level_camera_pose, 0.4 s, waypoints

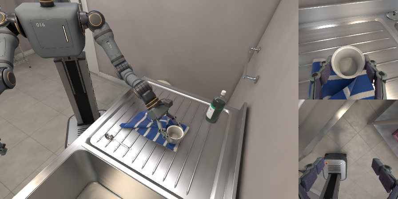R -541 540 278, 0 100 0, -96 0 -28, 106. L 135 553 409, 61 60 -52, -64 0 -77, 68. Camera 601, 3 67 75, 100 -5 0
R365635320500600500404500472106 L534638352561560448436500423068

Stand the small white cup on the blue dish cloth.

L533640353562560449436500423066
